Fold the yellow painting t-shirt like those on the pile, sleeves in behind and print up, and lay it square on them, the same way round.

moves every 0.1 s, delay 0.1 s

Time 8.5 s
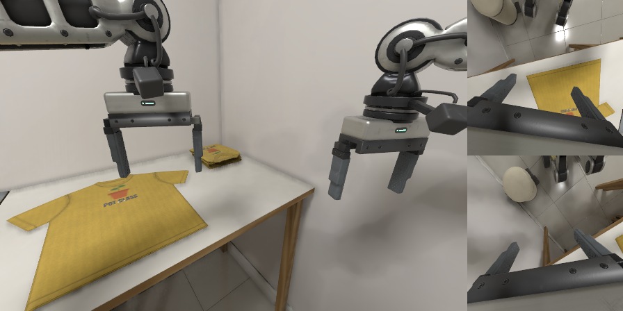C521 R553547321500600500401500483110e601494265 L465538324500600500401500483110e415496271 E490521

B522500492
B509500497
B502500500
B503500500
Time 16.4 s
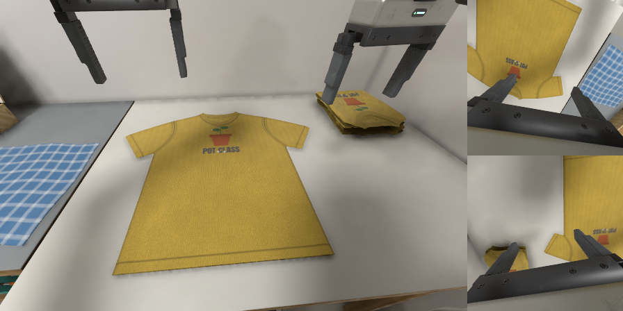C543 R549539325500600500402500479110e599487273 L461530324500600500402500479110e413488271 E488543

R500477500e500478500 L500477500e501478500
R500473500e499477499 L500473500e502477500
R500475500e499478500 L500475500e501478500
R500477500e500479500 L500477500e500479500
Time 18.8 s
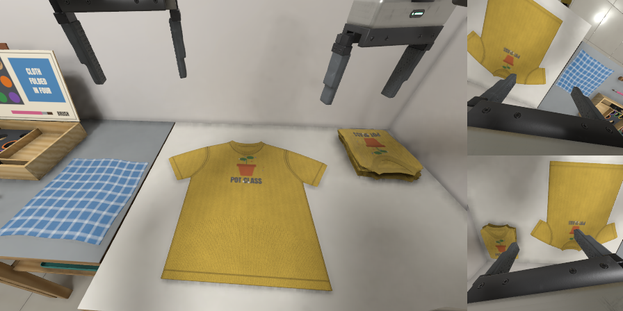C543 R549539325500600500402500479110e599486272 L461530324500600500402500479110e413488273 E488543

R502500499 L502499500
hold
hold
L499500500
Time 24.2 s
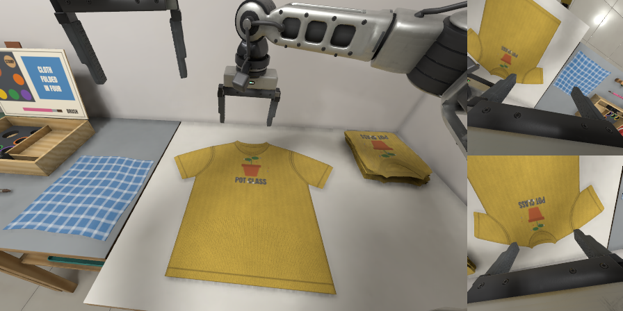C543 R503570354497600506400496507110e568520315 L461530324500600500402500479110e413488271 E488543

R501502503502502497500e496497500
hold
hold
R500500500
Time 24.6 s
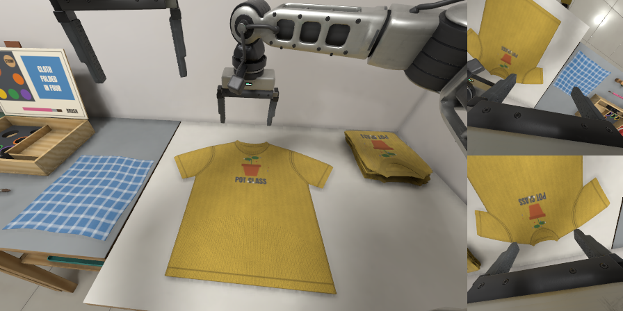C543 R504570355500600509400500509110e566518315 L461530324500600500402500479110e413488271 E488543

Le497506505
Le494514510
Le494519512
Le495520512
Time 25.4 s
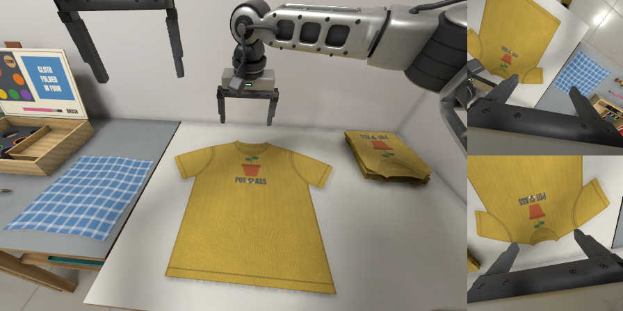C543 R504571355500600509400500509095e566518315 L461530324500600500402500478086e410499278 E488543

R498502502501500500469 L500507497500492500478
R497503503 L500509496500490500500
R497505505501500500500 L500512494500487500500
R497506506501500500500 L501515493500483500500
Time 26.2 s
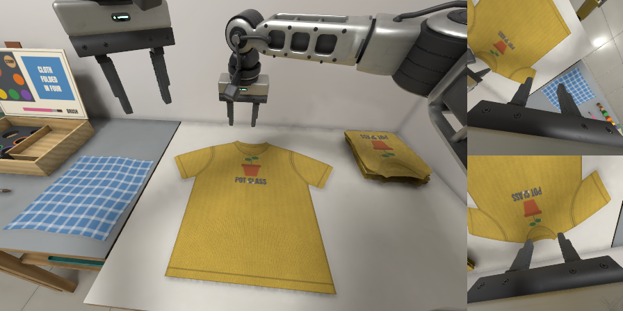C543 R501574359501599511400499509049e564520316 L461540319500600500416500445049e405503278 E488543

R496507506 L502516491500482500500
R496507505501500500500 L502517491500482500500
R496507506 L503517491500482499500
R497507506501500500500 L503517490499482499500e495500496
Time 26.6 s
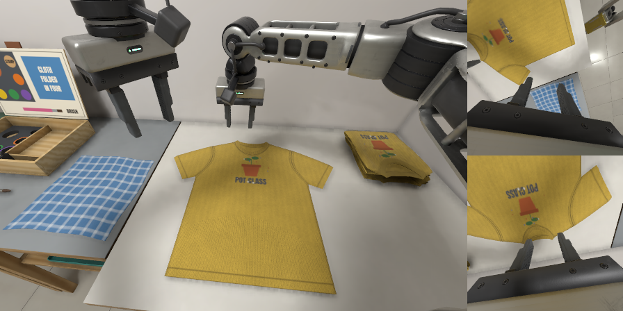C543 R500578362500599513400499508049e561522317 L462548315500600500437500422049e403504277 E488543

R497507506 L503517489499482500500
R496507506501500500500 L503517489500482500500
R496507506 L503517489500483500500
R496507506 L503518489500482500500
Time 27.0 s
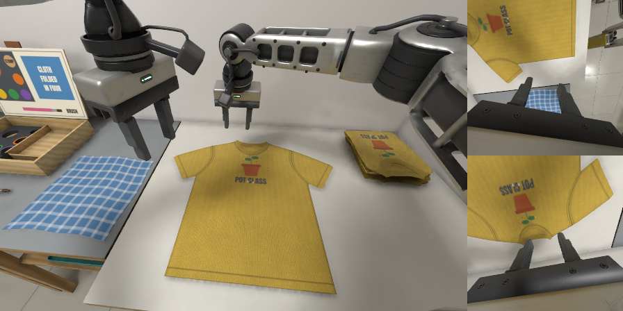C543 R498580364501599514400499508049e559523318 L464555310500600500460500408049e401504276 E488543

R497507506 L505517489500482500500
R496508505 L505516489500482500500
R496507505 L505516488500482500500
R497507506 L506516488500482500500
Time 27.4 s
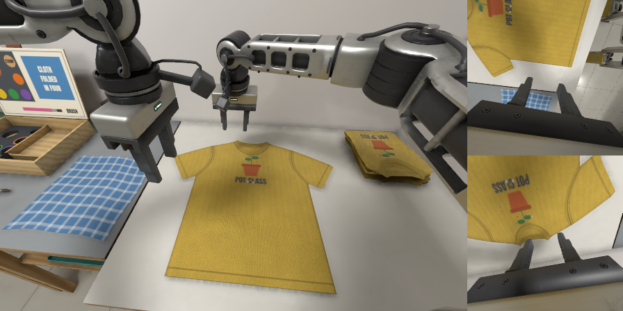C543 R496584367501599514400499508049e556525318 L466562305500600500486500401049e400505276 E488543

R497507506 L506516488500482500500
R497507505 L506516488500482500500
R497507505 L506515488500482500500e503497501
R496507505 L507515488500482500500e505497502
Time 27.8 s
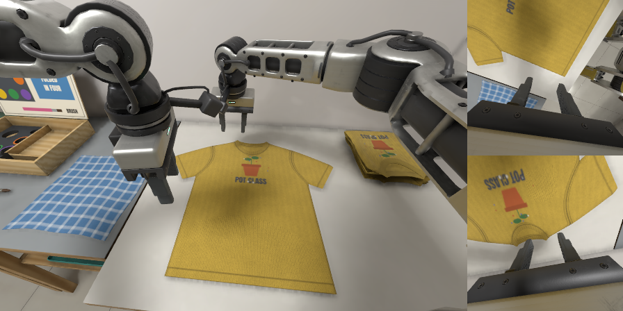C543 R495587369501599514400499508049e553527319 L468569300500600500513500401049e401506276 E488543

R496507505 L507515489500482500500e505498503
R497507505 L507516489500482499500
R498507505 L507516489500482499500
R497508504 L507516488500482500500
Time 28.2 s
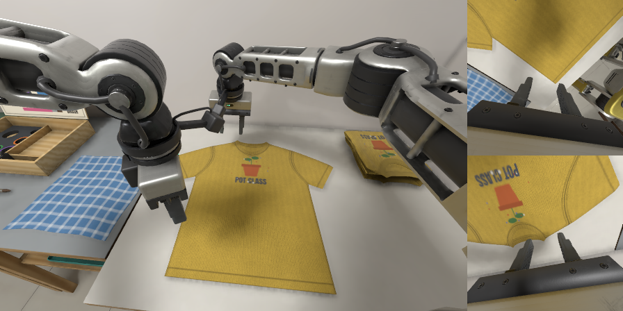C543 R494590371501599514400499508049e550529319 L471576295500600500539500408049e403505277 E488543

R497508504 L507517489500482500500
R498509504 L507517489500482500500
R498509504 L506518490500483500500
R498510503 L506518491500482500500
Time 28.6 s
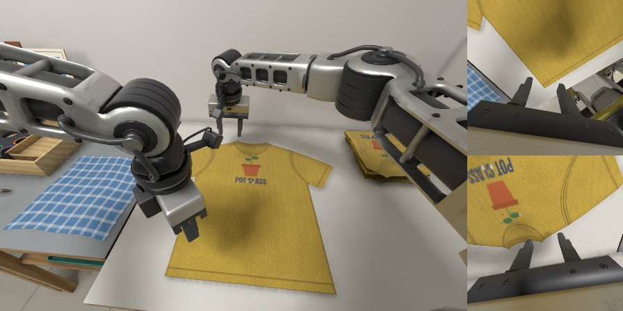C543 R493594373500599514400499508049e547531319 L474584290500600500562500421049e406506280 E488543

R498509503 L506518491500482500500
R498509503 L506517491500482500500e512501506
R497510503 L506518491500482500500e512502507
R498510503 L506517491500482500500e512503507
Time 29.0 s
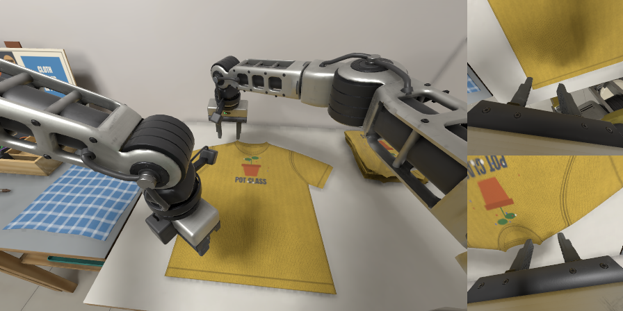C543 R492598374500599514400499509049e545534319 L477591286500600500580500441049e411507283 E488543

R499510503499500500500 L506517492500482500500
R499510502 L506517493500482500500
R498510502 L506517493500482499500
R498510502 L505517493500482499500
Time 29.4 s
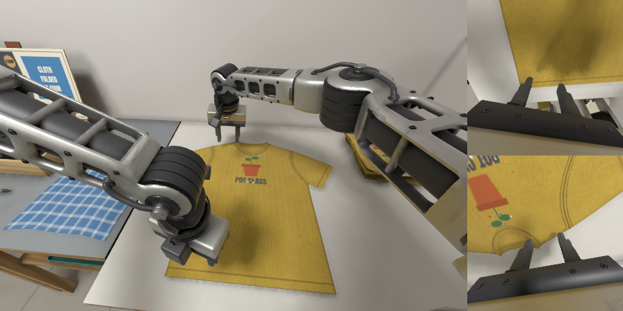C543 R491602375500599513400499508049e542537319 L479598283500600500592500461049e416509286 E488543

R499509501 L504515494500484500500
R499508500499500499500 L504512496500487500500
R500506500 L503509497500490500500
R499504500500500500500 L502507499500492500500
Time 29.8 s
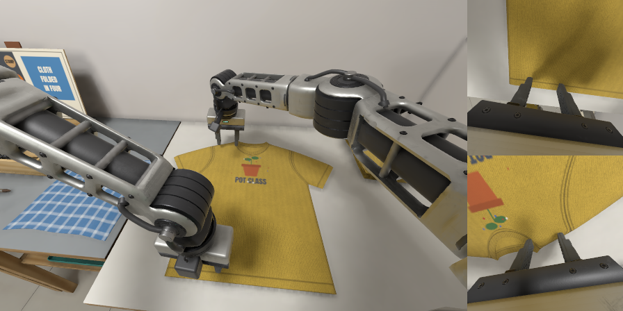C543 R490606376501599512400500508049e540539318 L481605281500600500599500486049e420513289 E488543

R500502501
hold
L500500500500500500500
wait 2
R500501500
R500503500 L500501499
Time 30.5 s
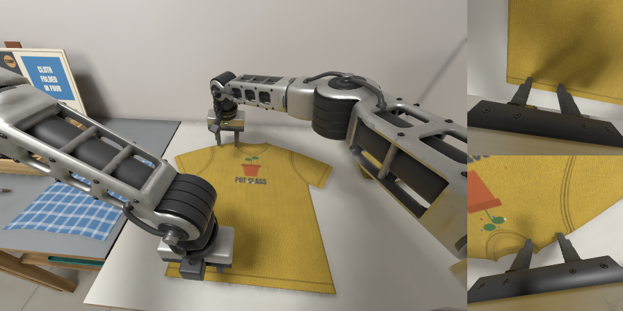C543 R490607376501599512400500509049e539540318 L482607280500600500600500491049e421514290 E488543

R500504500
R500504501 L500501500
R500504501 L500501500
R500504500 L500502500
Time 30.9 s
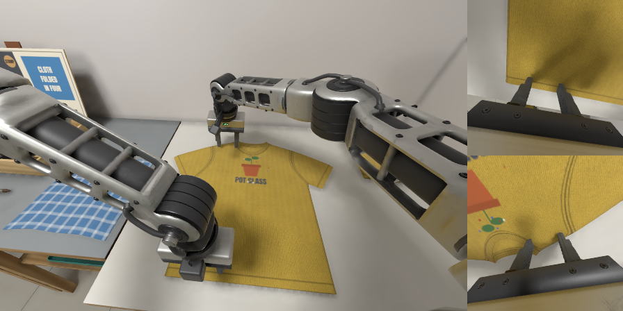C543 R490608376501599512400500508049e539540318 L482607280500600500600500491049e421514290 E488543

R500504500
R500503501
R500503501 L500501500
R500503500
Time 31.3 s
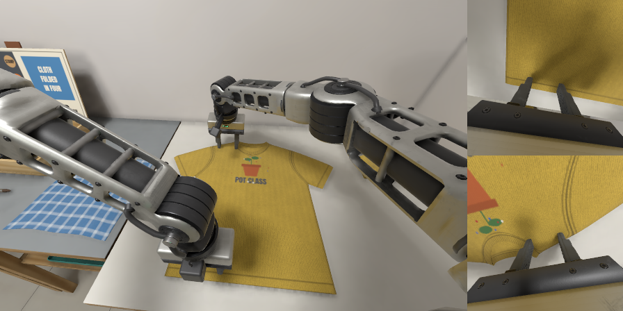C543 R490610376501599512400500509049e538541318 L482607280500600500600500491049e421514290 E488543

R500504500 L500501500
L500502501
hold
L500502500
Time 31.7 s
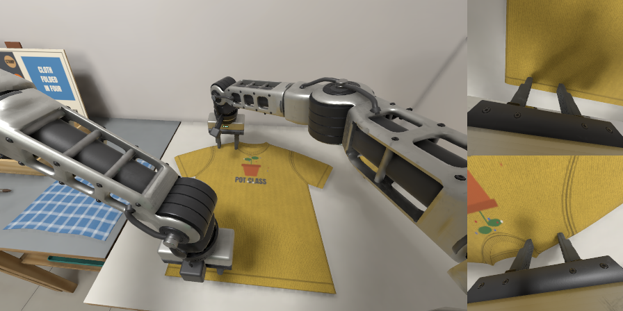C543 R490610377501599512400500509049e538542318 L482608280500600500600500491049e421515290 E488543

L500502500
L500503500
hold
hold
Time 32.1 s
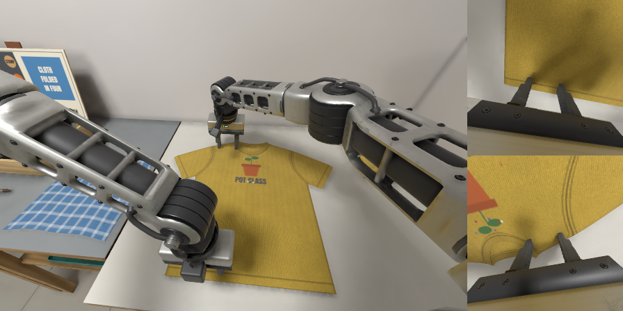C543 R490610377501599512400500509049e538542318 L482609280500600500600500491049e422515290 E488543

hold
R500503500500500500497 L500500501500500500497
R500504500500500500496
R500504500500500500497 L500500500500500500497
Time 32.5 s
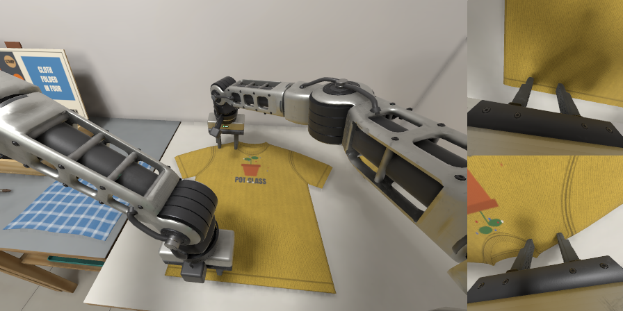C543 R490610377501599512400500509045e538542318 L482609280500600500600500491046e422516290 E488543

L500500500
R500504500500500500497 L500500500500500500497
hold
R500504500500500500497 L500500501500500500497
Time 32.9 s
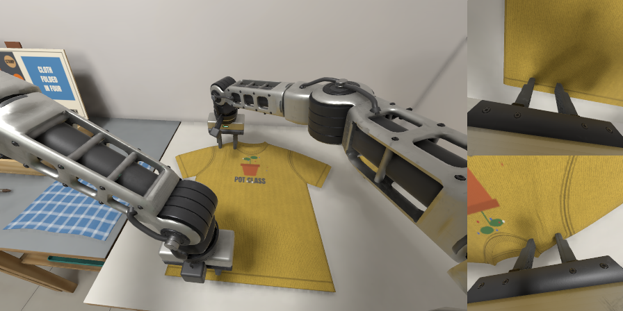C543 R490610377501599513400500509041e538542318 L482609280500600500600500491040e422516290 E488543

hold
R500504500499500500497 L500500501500500500497
hold
R501504500500500500497 L500500500500500500497
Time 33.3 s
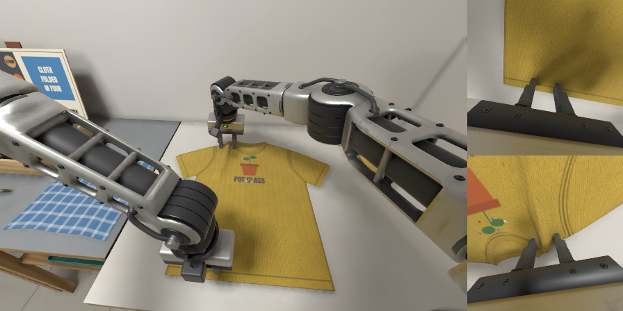C543 R490610377501599512400500509035e537542318 L482609281500600500600500491034e422516290 E488543

hold
R501504500500500500497 L500500500500500500497
hold
R500504500500500500497 L500500500500500500497
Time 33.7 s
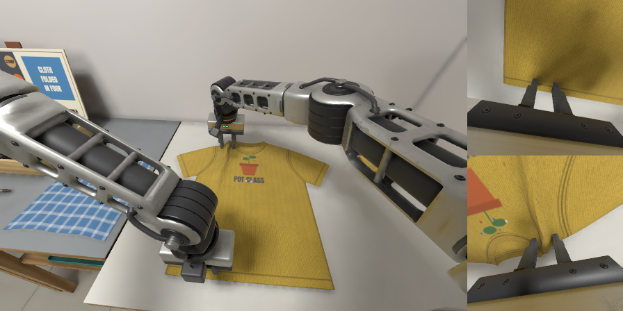C543 R490610377501599512400500509030e538542318 L482609280500600500600500491028e422516290 E488543

hold
R500505500500500500497 L500500501500500500497
hold
R501504500500500500497 L500501501500500500497
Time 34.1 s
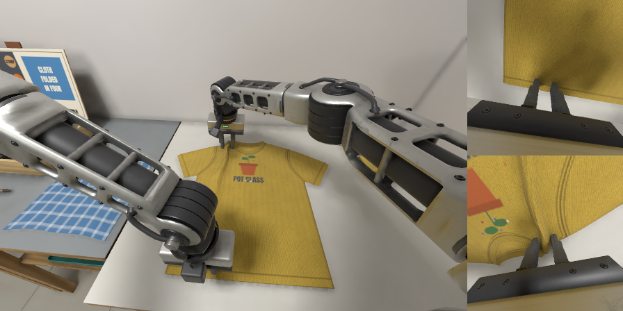C543 R490610377501599513400500509025e538542318 L482609280500600500600500491022e422515290 E488543

hold
R500504500499500500497 L500500500499500500497
hold
R500504500500500500497 L500500500500500500497
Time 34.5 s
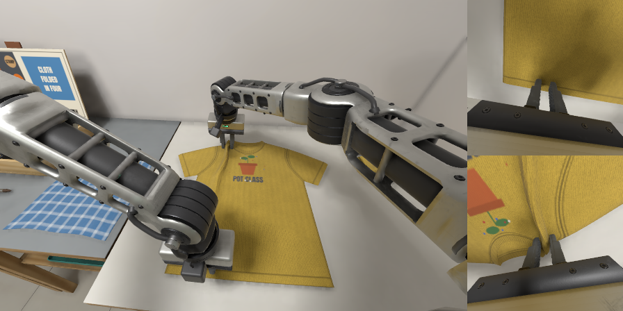C543 R490610377501599512400500509019e537542318 L482609280500600500600500491016e422516290 E488543

hold
R501504500500500500497 L500500500500500500497
hold
R500504499500500500497 L499500501500500500497
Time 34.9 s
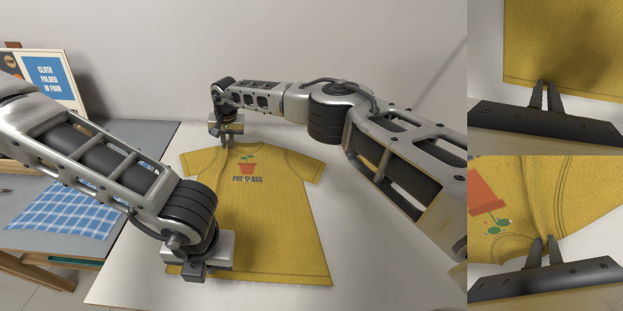C543 R490610377501599512400500509014e538542318 L482609280500600500600500491010e422516290 E488543

hold
R501504500500500500497 L500501500500500500497
hold
R500504500499500500497 L500502500
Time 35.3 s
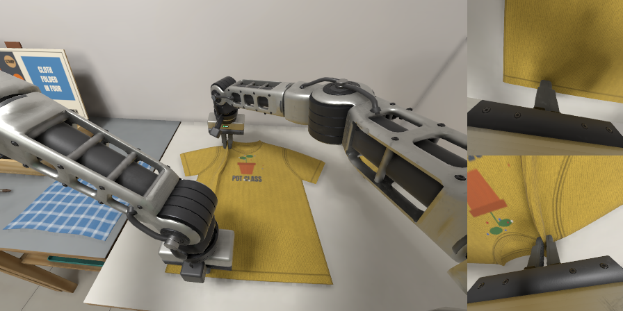C543 R490610377501599513400500509007e538542318 L482609280500600500600500491000e422516290 E488543

hold
L500501501
L500501501
L500502500
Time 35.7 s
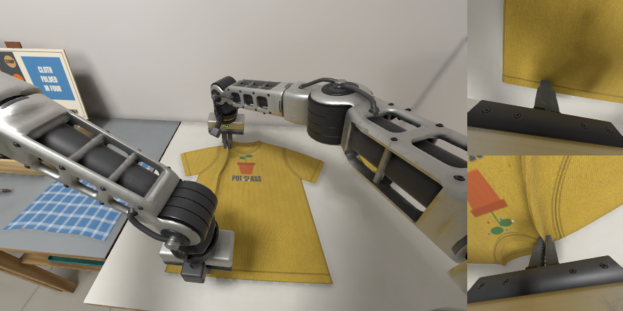C543 R490610377501599512400500509004e537542318 L482610281500600500600500491000e422516291 E488543

R501505500500500500508 L500502500
hold
R501504500 L500501500
L500502500
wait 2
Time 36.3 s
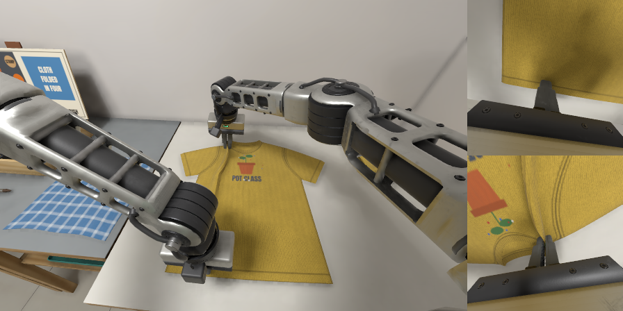C543 R490610377501599512400500509005e538542318 L482610280500600500600500491000e422516291 E488543

L500502500
hold
hold
hold
hold
hold
hold
hold
L500503500
hold
L500502500
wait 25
L500499501
L500496502
L500495503
L500495504
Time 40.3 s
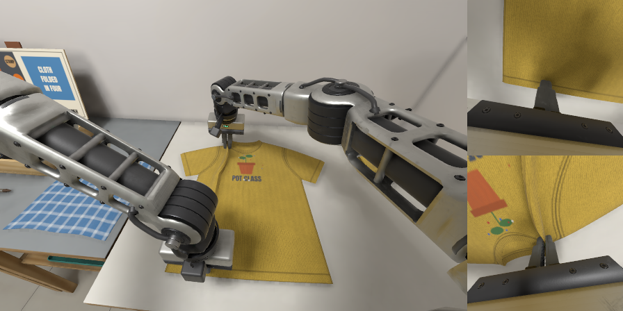C543 R490610377501599512400500509005e538542318 L482609281500600500600500491000e422516291 E488543

L500497503
hold
hold
L500500502500500500540
L499500502500500500540
